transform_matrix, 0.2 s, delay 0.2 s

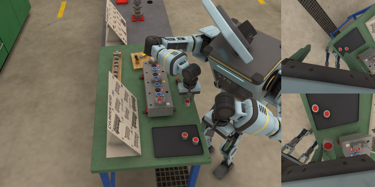R 384 -82 202, 1 0 -100, 82 -57 0, 34. L 550 212 339, 0 0 -100, 0 -100 0, 110. Base. Camera 1129 494 1229, -41 -55 -72, -78 63 -4
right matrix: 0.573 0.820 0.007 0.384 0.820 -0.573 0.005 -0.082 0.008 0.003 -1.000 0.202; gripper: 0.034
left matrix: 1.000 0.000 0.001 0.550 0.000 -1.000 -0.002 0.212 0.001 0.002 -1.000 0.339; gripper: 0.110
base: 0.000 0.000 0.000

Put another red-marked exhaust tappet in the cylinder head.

right matrix: 0.574 0.819 0.001 0.385 0.819 -0.574 0.000 -0.205 0.001 0.000 -1.000 0.211; gripper: 0.024
left matrix: 1.000 0.000 0.000 0.550 0.000 -1.000 -0.001 0.212 0.000 0.001 -1.000 0.338
